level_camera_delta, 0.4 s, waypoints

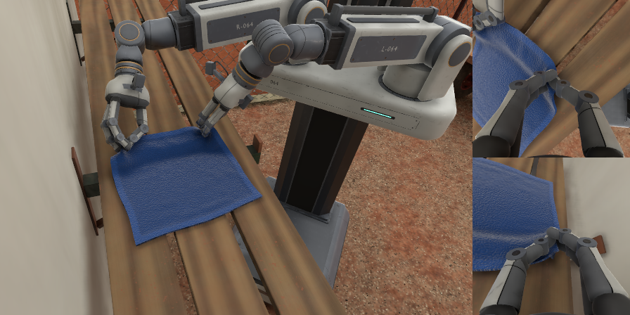R -190 469 543, 9 57 -81, -83 -41 -38, 0, tips 0 -1 144, 12 1 145, -12 12 148. L -26 468 624, -49 87 1, 46 25 86, 0, tips 0 5 145, 12 1 146, -12 -10 148. Camera 1441, 6 67 74, 100 -9 0

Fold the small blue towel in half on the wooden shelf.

R518467468500500499500t500525483i500482490m500474487 L517469469500508497500t500488494i500509496m500514495
